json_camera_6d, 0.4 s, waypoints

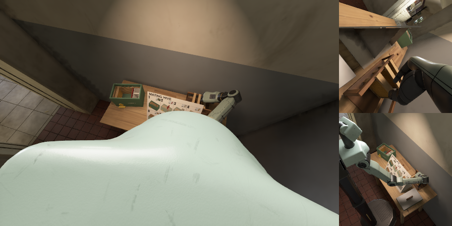R 302 -102 948, 8 1 100, -98 -18 8, 13, tips 20 33 148, 21 79 150, 8 52 90, -13 48 79. Base. Camera 966, 0 -40 -91
{"arm": {"position": [0.302, -0.102, 0.948], "rotation": [-0.184, 0.983, 0.010, -0.979, -0.184, 0.083], "gripper": 0.013, "thumb": [0.020, 0.033, 0.148], "index": [0.021, 0.079, 0.150], "middle": [0.008, 0.052, 0.090], "ring": [-0.013, 0.048, 0.079]}, "base": [0.000, 0.000, 0.000]}

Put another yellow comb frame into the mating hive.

{"arm": {"position": [0.303, -0.101, 0.966], "rotation": [-0.183, 0.983, 0.012, -0.979, -0.184, 0.084], "gripper": 0.013, "thumb": [0.020, 0.034, 0.148], "index": [0.021, 0.078, 0.150], "middle": [0.008, 0.052, 0.089], "ring": [-0.013, 0.048, 0.079]}, "base": [0.000, 0.000, 0.000]}
